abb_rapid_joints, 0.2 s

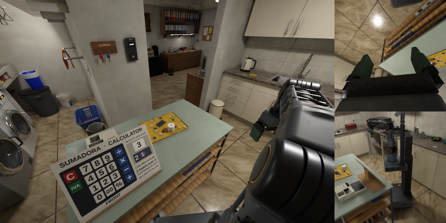R joints 46 0 95 0 86 -46, 321 -266 358, 0 0 -100, 0 100 0, 94. Torso joints 497. Base. Camera 27 159 702, 82 -7 -57, -9 -100 0
MoveAbsJ [45.5,-0.4,94.6,0.0,85.8,-45.5], vmax, fine, tool0;
g_MoveTo 94.0;
Set_torso [496.9];
Set_base [0.0,0.0,0.0];

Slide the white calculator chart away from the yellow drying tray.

MoveAbsJ [45.6,-0.5,94.7,0.0,85.8,-45.6], vmax, fine, tool0;
Set_base [23.6,1.3,6.8];
